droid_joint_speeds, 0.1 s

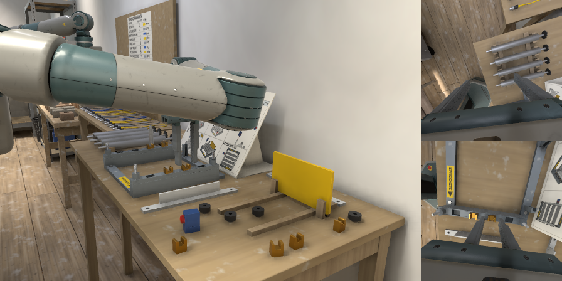R joints 77 38 -77 114 -98 98 -5, 549 -163 83, 0 0 -100, 98 -18 0, 40. L joints 107 69 -89 110 -79 103 -66, 515 436 249, 0 0 -100, 95 -31 0, 128. Torso joints 676. Base. Camera -27 -907 375, 65 72 -24, 74 -67 1

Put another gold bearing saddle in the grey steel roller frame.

[-0.05, 0.53, 0.11, 0.19, 0.09, -0.03, -0.10, 0.69, 0.00, -0.01, 0.00, 0.00, 0.00, 0.00, 0.01, 0.00, 0.000, 0.000, 0.000, 0.00]
